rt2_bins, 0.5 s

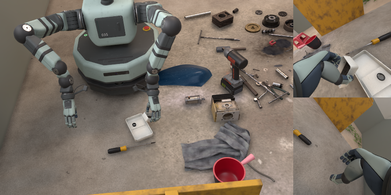R 543 -203 174, 6 0 -100, 100 0 6, 53, tips 13 6 104, 17 72 105, 3 72 105, -11 72 102. L 488 160 89, 7 -33 -94, -92 -38 6, 43, tips 13 -11 105, 18 -67 105, 3 -67 105, -10 -67 102. Camera 1550 200 1323, -70 -3 -72, 5 99 -9

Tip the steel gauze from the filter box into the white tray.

0 128 128 128 128 128 128 88 128 128 128 128 128 128 128 128 128 128 128 128 159 80 138 48 91 117 165 128 128 128 128 128 128 128 128 128 128 128 128
